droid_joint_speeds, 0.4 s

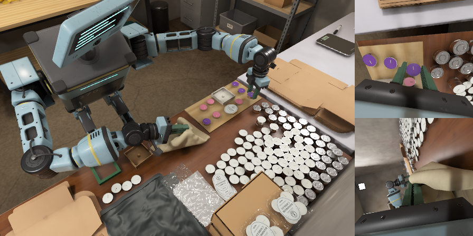R joints 116 15 -84 95 -120 19 -71, 569 176 107, 29 92 -25, -8 -24 -97, 3. L joints 134 65 -91 60 91 -96 68, 564 595 50, -1 -1 -100, 95 -30 -1, 36. Torso joints 224. Base. Camera 988 -159 789, -53 38 -76, 60 80 -2

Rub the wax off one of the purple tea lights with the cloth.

[0.00, 0.00, 0.00, 0.00, 0.00, 0.00, 0.00, 0.96, -0.12, 0.02, 0.00, 0.02, 0.00, 0.13, 0.01, 0.71, 0.000, 0.000, 0.000, 0.000]
